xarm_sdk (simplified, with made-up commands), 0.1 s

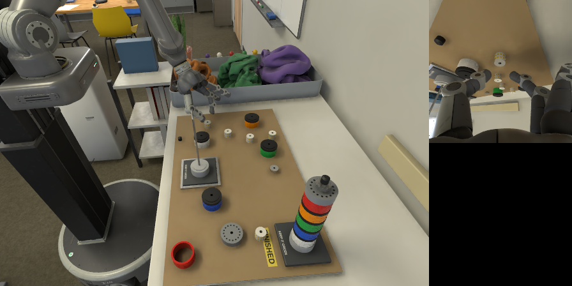R 539 32 78, 37 -34 -86, 67 74 -1, 38, tips 0 -32 175, 30 122 160, 0 30 178, -30 125 157. Base. Camera 520 -766 626, 4 75 -67, 99 -10 -5
arm.set_servo_cartesian([538.6, 31.6, 77.9, -179.6, 30.2, 138.1])
arm.set_gripper_position(213)
arm.move_thumb(0.0, -31.7, 175.5)
arm.move_index(30.3, 121.7, 159.7)
arm.move_middle(0.0, 29.9, 177.7)
arm.move_ring(-30.3, 125.0, 156.6)
base.move(0.0, 0.0, 0.0)

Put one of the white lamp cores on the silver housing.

arm.set_servo_cartesian([538.5, 31.2, 74.5, -179.6, 30.2, 138.1])
arm.set_gripper_position(217)
arm.move_thumb(0.0, -32.1, 175.6)
arm.move_index(30.3, 125.4, 156.0)
arm.move_middle(0.0, 30.3, 177.8)
arm.move_ring(-30.3, 125.1, 156.4)
base.move(-0.1, 0.0, 0.0)
